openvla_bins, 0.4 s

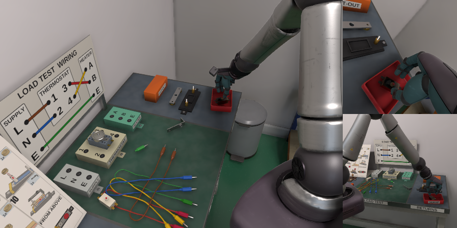R 209 -88 1037, 4 74 67, -25 -64 73, 28, tips 15 25 124, 24 68 125, 7 69 125, -10 40 65, -21 39 58. Camera 696, -4 -74 -67

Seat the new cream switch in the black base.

125 127 121 128 124 124 107 128 120 128 128 135 128 127 135 128 128 128 129 128 128 128
